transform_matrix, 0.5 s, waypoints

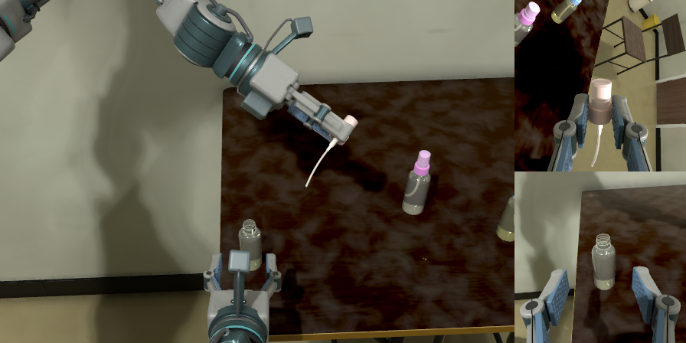R 473 75 93, -1 96 -26, 100 1 0, 62. L 599 194 237, 81 -29 -50, 19 -69 70, 22. Camera 520 -424 717, -4 74 -67, 100 3 -2
right matrix: -0.002 1.000 -0.005 0.473 0.263 0.005 0.965 0.075 0.965 0.000 -0.263 0.093; gripper: 0.062
left matrix: 0.553 0.187 0.812 0.599 0.665 -0.686 -0.295 0.194 0.502 0.703 -0.504 0.237; gripper: 0.022

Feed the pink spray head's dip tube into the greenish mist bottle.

left matrix: 0.538 -0.184 0.823 0.585 0.497 -0.720 -0.486 0.170 0.681 0.670 -0.295 0.256; gripper: 0.016
